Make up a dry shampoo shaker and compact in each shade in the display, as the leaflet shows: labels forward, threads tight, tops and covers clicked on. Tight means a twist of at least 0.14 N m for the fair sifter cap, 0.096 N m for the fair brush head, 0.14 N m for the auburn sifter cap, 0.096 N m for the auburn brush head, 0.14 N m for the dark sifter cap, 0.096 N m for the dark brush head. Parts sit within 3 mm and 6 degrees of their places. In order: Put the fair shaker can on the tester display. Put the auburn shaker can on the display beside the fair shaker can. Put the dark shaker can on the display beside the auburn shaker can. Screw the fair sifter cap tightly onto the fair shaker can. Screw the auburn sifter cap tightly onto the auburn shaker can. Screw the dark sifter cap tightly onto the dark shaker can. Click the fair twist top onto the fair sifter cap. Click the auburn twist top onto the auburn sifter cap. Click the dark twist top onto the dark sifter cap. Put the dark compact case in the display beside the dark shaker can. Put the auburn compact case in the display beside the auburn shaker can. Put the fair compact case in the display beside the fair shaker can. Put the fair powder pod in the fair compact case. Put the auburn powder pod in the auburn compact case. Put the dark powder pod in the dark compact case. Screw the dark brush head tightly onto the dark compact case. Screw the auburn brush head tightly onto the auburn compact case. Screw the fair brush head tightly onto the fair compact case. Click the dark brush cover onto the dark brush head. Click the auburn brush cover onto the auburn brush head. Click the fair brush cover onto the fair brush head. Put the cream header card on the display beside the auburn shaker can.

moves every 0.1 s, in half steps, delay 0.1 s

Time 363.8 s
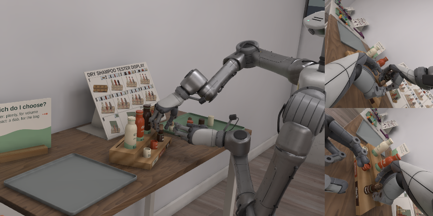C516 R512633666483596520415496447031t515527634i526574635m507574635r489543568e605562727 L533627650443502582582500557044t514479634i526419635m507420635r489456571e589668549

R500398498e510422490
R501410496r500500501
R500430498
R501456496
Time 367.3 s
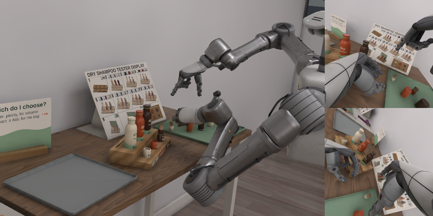C516 R539607701493598518402497481073t509490633i516612634m506547581r489544571e646541737 L538630679507562578599503488023t516468633i525429635m507428634r489456571e544642561

R579494577495526497500 L510498574453552518500e439388572
R585494570495528497500 L512498574456554523500e454388578
R590492563495528497500 L514498575459554528500e471388584
R597492554494526499500 L517498573462552531500e489394586
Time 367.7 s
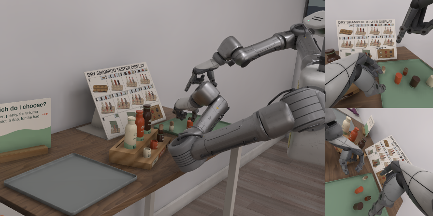C516 R555606718498599514400498500073t509490633i516612634m506547581r489544571e666541737 L540631694522586547587505451031t515473634i525426636m506425635r489456571e532620576

R599492551496526499500 L517498573466552535500e505398589
R602494547494526499500 L518500574471552539500e519408588
R601494545494526499500 L518502574474552541500
R601494545494526499500 L519502572478552544500
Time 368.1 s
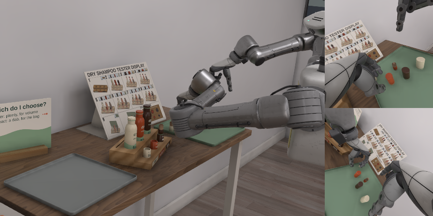C516 R576605730500600510402498519073t509490633i516612634m506547581r489544571e689541731 L543633709511598516561506421031t515473634i525426636m506425635r489456571e532600594

R603494545494526499500 L521504570484552546500
R603494545494528501500 L522506568490552547500e551432567
R601494545494528501500e580514446 L521506564494550546500e552418561
R601494545496526501500e573516447 L514500548498538536500e542430550
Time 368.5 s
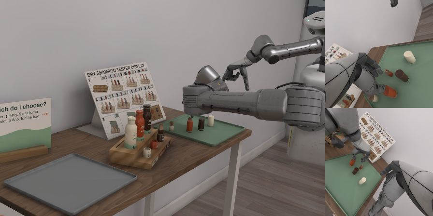C516 R595604739501600505406499535073t509490633i516612634m506547581r489544571e709543721 L546634722487599503530507405031t515473634i525426636m506425635r489456571e541585610

R597494544496524501500 L509500533501524525500e536456533
R573494533496518501500 L504500517501514515500e526476522
R547496519498512500500 L502500509500508508500e519486515
R525496510500506498500 L501498504502506502500e512486511
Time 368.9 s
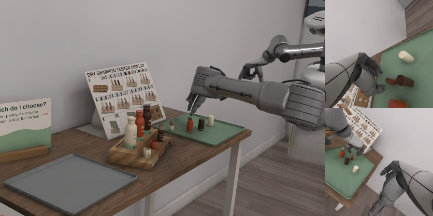C516 R616603749499600501415499553073t509490633i516612634m506547581r489544571e723546710 L548635732465593506504508400031t515473634i525426636m506425635r489456571e548574617

R515496505500504498500 Le507490506
R510496502 L500496498
hold
R503498497500500500500
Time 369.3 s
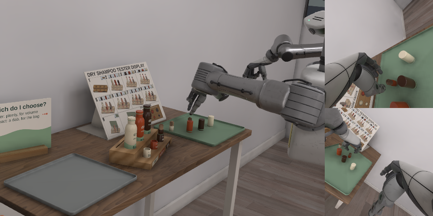C516 R620603751500600501417500556073t509490633i516612634m506547581r489544571e725546707 L548635733464593507501508400031t515473634i525426636m506425635r489456571e549571618

hold
hold
hold
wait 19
L498514498500500502500
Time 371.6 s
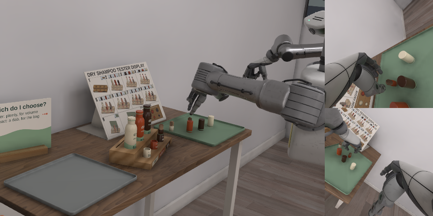C516 R620603751500600500417500556073t509490633i516612634m506547581r489544571e726546707 L548635733464593507501508400031t515473634i525426636m506425635r489456571e549572618

L495530497
L495546497
L497550495
L501548496
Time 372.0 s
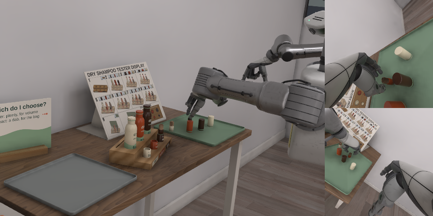C516 R620603751500600500417500556073t509490633i516612634m506547581r489544571e726546707 L547642733463593507501508400031t515473634i525426636m506425635r489456571e550576618

L503536497e513528505
L501518496e511510507
L501504496
hold
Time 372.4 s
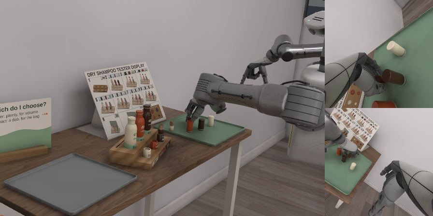C516 R620603751500600500417500556073t509490633i516612634m506547581r489544571e726546707 L547649733463593507501508400031t515473634i525426636m506425635r489456571e551581619

hold
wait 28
Rt501505501i500494501 L503500497502500500500t501497500i500503500m500502500
Rt501508501i500490501 L503502497t501493500i500507500m500506500
Rt502510501i500488501 Lt502490500i500510500m500509500
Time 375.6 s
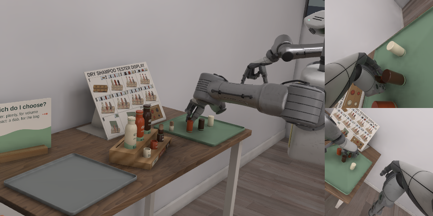C516 R620603751500600500417500556068t509493634i516608635m506547581r489544571e726546707 L547649733463593508501509400028t515471634i525427636m506426635r489456571e551581619

Rt502510500i500490500 Lt502490500i500506500m500510500
Rt502510500i500490500 Lt501496500i500506500m500505500
Rt502509500i500490500 Lt500499499i500503499m500500499
Rt502510500i500489500 Lt501493497i499506498m500503498r500500499
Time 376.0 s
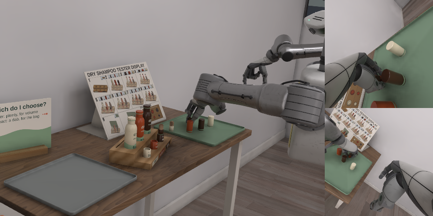C516 R620603751500600500417500556048t511506634i516594635m506547581r489544571e726546707 L547649733463593508501509400015t516465635i526434636m506434636r489456571e551581619

R497496497t502510500i500489500 Lt501485495i499508497m500506497r500500497
R483488494500496502500t502510500i500495500 L501498496t501487496i499506498m500505498
R461482489497492505500t501507500i500496500 L501494496t501488497i499507498r500500497
R430486482494484509500t499501500i500496500m500500499r500500499 L501472496t501489497r500500497
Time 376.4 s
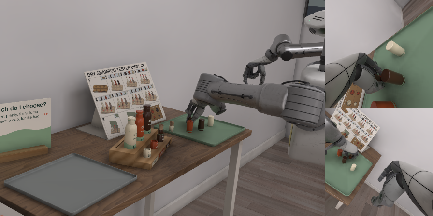C516 R618602750499600500416499554031t513518634i516583636m506547581r489544571e725546708 L547650733463593508501509400013t516464634i526435636m507435635r489456569e551581619

R402496478490478510500t500496500i500498500r500499500 L501446494t501489497r500500497
R391502476488476510500t500499500i500499500 L495418487500496500500t501489497r500500497
R389504475488476510500i500499500 L488402473500492500500t501488496r500499497
R389504473486478509500t501508499i501492499m500500499r500501499 L475410445500486498500t501486496i498508497m500505498r500499497
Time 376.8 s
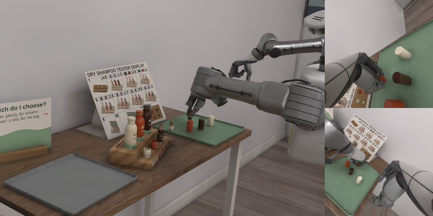C516 R598602746494599492409498541031t513517634i517581636m506547580r489543571e713543719 L546637732463592508503509400013t516464634i526435636m507435635r489456565e548575617

R389504473486480509500t500502500i499500500m500500501r500501500 L465434418499480496500t501484495i498509497m500506498r500499497e440440446
R387506473484484509500t500502500i499500500m500500501 L455462400499478496500t501484495
R390508469483488511500i499504500e394490542 L450480393498478498500t501484495r500499498
R397514459483492511500 L448486392499478496500t501484495m500507497
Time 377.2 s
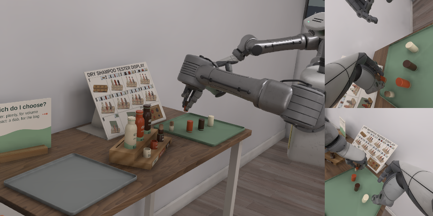C516 R574603741491597479404497529026t514521634i516579635m507547580r489544571e693542730 L539626715464593504516510402013t516464634i526435636m507435635r489455561e536564606

R410524445483494511500 L448490392499478496500t501484495r500498499
R434540428483498513500 L451492391497476495500t501484495e451486424
R453546416482504515500 L452490393497476497500t501484495e459484427
R476546413482508516500 L456490402498480498500t502484495e463488426
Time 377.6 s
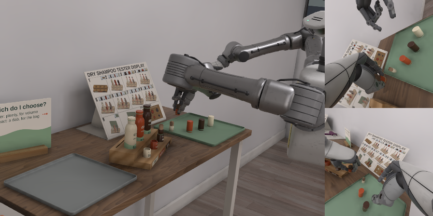C516 R556610728485593467404494526027t514521634i516581635m507547580r489544571e676541735 L528624693466594499531510406013t516464634i526435636m507435635r489453560e523561589

R490544416482508516500 L459492409498482498500t502484495i498510497e470494434
R497544421482510516500 L461494416498482498500t502484495e475490437
R498542426484510517500 L464494424498484498500t502484495
R500542428484512517500 L467496429498484498500t502484495
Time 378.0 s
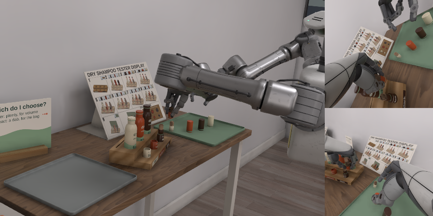C516 R553619711473587458407487533027t514521634i516581635m507547580r489544571e673548738 L520622675468595495543510410012t516464634i526435636m507435635r489453560e516558573

R500540428484514517500e503596515 L467494429498484498500t502484495
R500542424484518519500e498610510 L464496422500484498500t502484495
R499542422483522523500 L463496418500484498500
R497548413482528525500 L461510416500482498500
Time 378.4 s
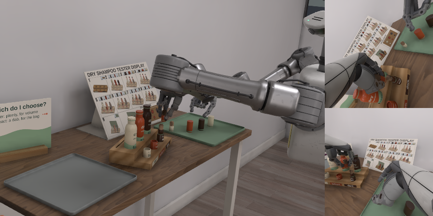C516 R552627697459578453413481545027t514521634i516581635m507547580r489544571e674567740 L513621659470595492553510416012t516464634i526435636m507435635r489453560e512557560

R497554403479536528500 L459530415500480498500e490518436
R493556394477544532500 L468544433498484498500e492526453
R489552391476550534500 L485542466498492498500e496526481
R480544387479554532500 L498532489500496500500e498522500
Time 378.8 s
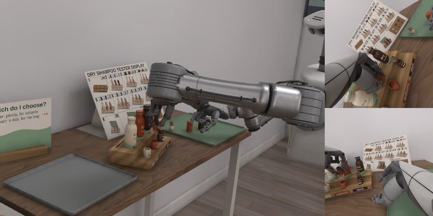C516 R549637677433561458433474569027t514521634i516581635m507547580r489544571e671605736 L506628645473596489562509422012t516464634i526435636m507435635r489453560e510561547

R470532387479560532500 L500522498500498500500
R460516387477562530500e391688306 L500510498
R453506389476564525500e378640295 L501506496
R445496396477566521500e371596287 L500502498
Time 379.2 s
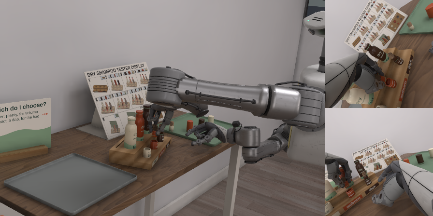C516 R542642656409539484473477593027t514521634i516581635m507547580r489544571e655650704 L506632645473596489563509423012t516464634i526435636m507435635r489453560e510564547

R437492404477566520500e372558283
R425496422478566518500e374520300 L502500498
R414504446476564515500e366482339
R424508473481548510500e383462408
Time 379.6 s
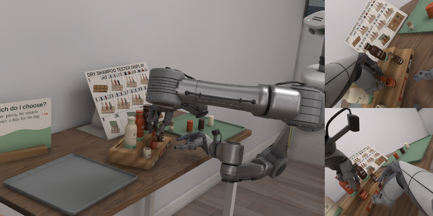C516 R527641640406526523522492597027t514521634i516581635m507547580r489544571e629664661 L506632644473596489563509423012t516464634i526435636m507435635r489453560e510564547

R446508496489524504500e419464476
R469504512e454474512
R485502511e473484519
R492500507498500498500e482488515
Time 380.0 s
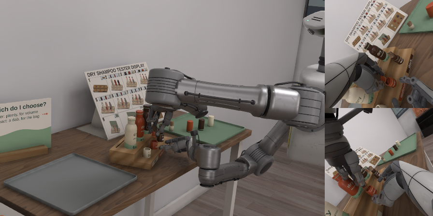C516 R516643640410525537538500593027t514521634i516581635m507547580r489544571e611657651 L506633644473596489563509423012t516464634i526435636m507435635r489453560e510564547

Re485490513
R500498500500500500500
R502500500
hold
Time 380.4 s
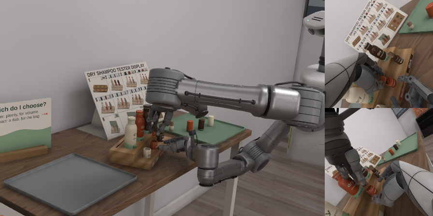C516 R515644640411526537538500592027t514521634i516581635m507547580r489544571e608655653 L506633644473596489563509423012t516464634i526435636m507435635r489453560e510564547

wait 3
R503498503 L503498503
R503498505 L503500505
hold
hold
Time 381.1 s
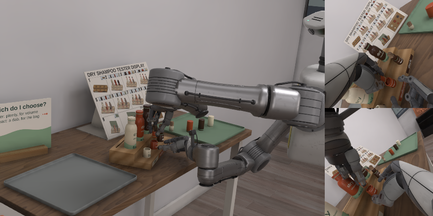C516 R515644640411526537538500593027t514521634i516581635m507547580r489544571e609656654 L506633645473596489563509423012t516464634i526435636m507435635r489453560e510564547

hold
R493502505
R483504511
R474506515
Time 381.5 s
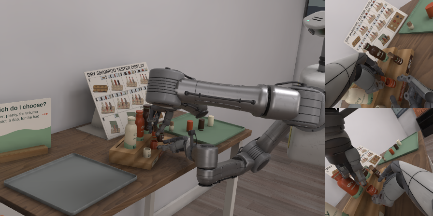C516 R514644641411526537538500593027t514521634i516581635m507547580r489544571e608655654 L506633645473596489563509423012t516464634i526435636m507435635r489453560e510565547

R470508516
R475506513e484488507
R484504509
R495500505
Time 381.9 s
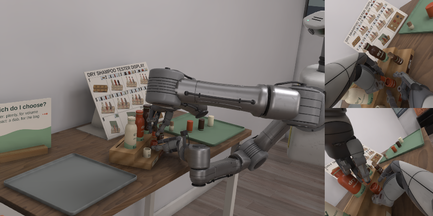C516 R508646644411526537538500592027t514521634i516581635m507547580r489544571e606654654 L506633645473596489563509423012t516464634i526435636m507435635r489453560e510564547

R500498502
hold
hold
R502498502t501504500i500497500
R500498502t501507500i500494500 Li497511496m499506497
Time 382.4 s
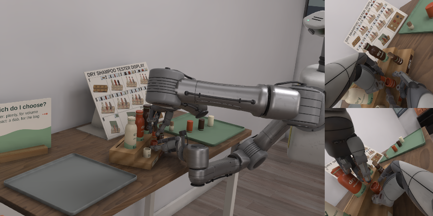C516 R507646644411526537538500593027t514521634i516580635m507547580r489544571e605653655 L506633645473596489563509423012t516464634i526435636m507435635r489453560e510564547

Rt502510500i500490500
Rt502511500i500489500
Rt500504500i500494500
Rt500502499i501498499m500500499r500500499
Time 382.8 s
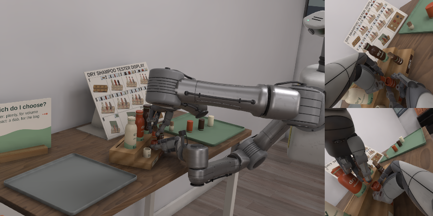C516 R507646644411526537538500593012t515531634i516571636m507547580r489544571e605653655 L506633645473596489563509423012t516464634i525435636m506435634r489453560e510564547

Rt500508497i501492497m500500497r500500497
Rt501515495i502486495m500500496
Rt501514496i502488496r500500497
Rt501516496i502486496m500500497r500500497
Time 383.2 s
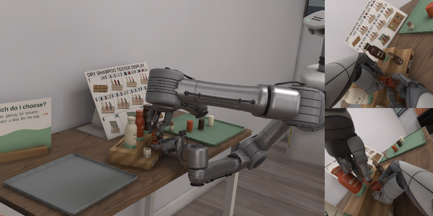C516 R507646644411526537538500593010t515532633i517570634m507547577r489544569e605653654 L506633645473596489563509423012t516464634i525435636m506435634r489453560e510564547

Rt501515496m500500497r500500497
Rt501515496m500500497r500500497
Rt501515496m500500497r500501497
Rt501515496m500500497r500501497
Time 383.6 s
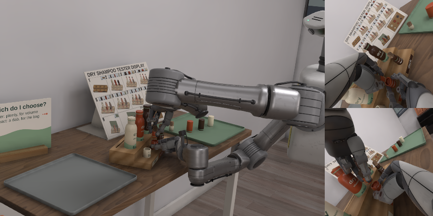C516 R507646644411526537538500593010t516532634i517569635m507547573r489544565e605653654 L506633645473596489563509423012t516464634i525435636m506435634r489453560e510564547

Rt501515496m500500497r500501497 L504500501t503482494
Rt501515496m500500497r500501497 L506508501t503481493i498512495m500507497
Rt501515496m500501497 L506518501t503480493i498513495
Rt501515496r500501499 L504520501t503483495i498511496m500505498
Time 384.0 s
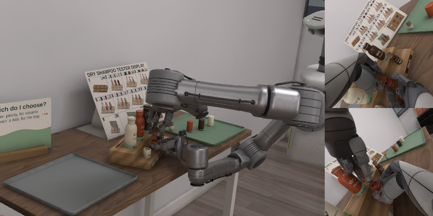C516 R507646644411526537538500593010t516532634i517569635m507547570r489546561e605653654 L506634645473596489563509423012t516464634i526435636m506435634r489453560e510565547

Rt501515496m500501499 L502516500498504500500t502487496i498510497m500504499
Rt501515496 L502508498500522500500
Rt501515496 L503502497500544500500
Rt501516495 L501500494500566500500t502486495m500505498e499484438
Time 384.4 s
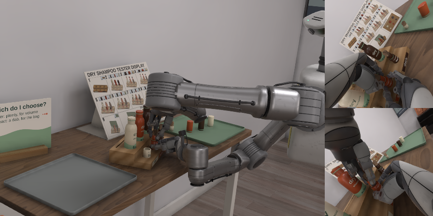C516 R507646644411526537538500593011t515531634i517569635m507548568r489546560e605653654 L506637645472596491555508417012t516464634i526435636m506435635r489453560e510567546

Rt501516495 L501500494500580498500t503484495i498512496m500506498
Rt501516495 L500500492500588498500t503481494i498513495m500507497
Rt501516495 L500502492500588498500t503481494e508436473
Rt501516495 L499502494500576498500t503481494
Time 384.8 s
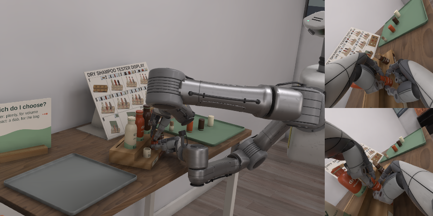C516 R507646644411526537538500593011t515531634i517569635m507548568r489546560e605653655 L506637644472596507501507400012t516463634i526435636m506435635r489453560e510562534

Rt501516495 L501500496500560498500t503481493i497513495
Rt501516495 L500498498500534498500
Rt501516495
Rt501516495 L500500498500502500500t502482494i497514495m500507497
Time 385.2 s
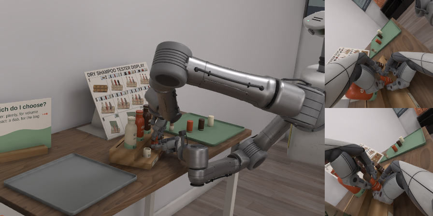C516 R507646644411526537538500592011t515531634i517569634m507548568r489546560e605653655 L506637644477596516466508406011t516463634i526435636m506435635r489453560e513546537

Rt501516495
Rt501516495
Rt502516495 Lt502486496i498511497m500506498
Rt502516495 Lt501495499i499504499m500502499
Rt502516495 L502500500t500501500i500499500m500499500
Rt502516495
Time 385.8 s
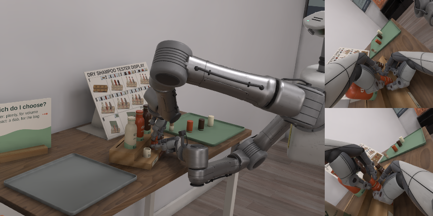C516 R507646644411526537538500592011t515531634i517569635m507548568r489546560e605653654 L506637644477596517466508406012t516463634i527435636m506435635r489453560e513545537

Rt502516495 Lt500501500m500499500
Rt501516496 Lt500501500i500500499
Rt502516496 Lt500503500i499498500m500497500
Rt502516496 Lt499507500i499493500m500493500r500501503
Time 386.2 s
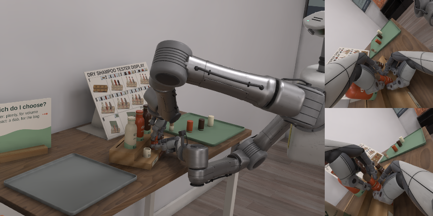C516 R507646644411526537538500593011t515531634i517569635m507548568r489546560e605653655 L506637644477596517466508406016t516465634i527432636m506433635r489453560e513545538

Rt502516495 L504498501500496500500i499492499m501492499r500503507
Rt501516495 L505498503500478500500i499495499m501495500r500503507
Rt501516495 L507498504500454500500i500499500m501500500r500502507
Rt501516495 L505498503500432500500i500502500e486602479
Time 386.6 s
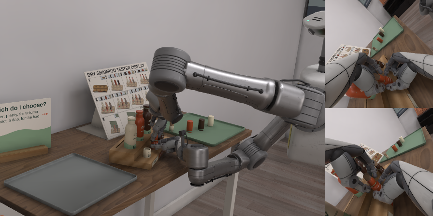C516 R507646644411526537538500593011t515531634i517569635m507548568r489546560e605653655 L506637644475596514476508403030t515471634i525425635m507425635r489456567e512549535

Rt501516496 L503496507502418502500i500502500r500500503
Rt501515496 L504496509502410502500e493562541
Rt501515496 L504496509502412502500e494542562
Rt501516495 L504494509501422504500e498526573
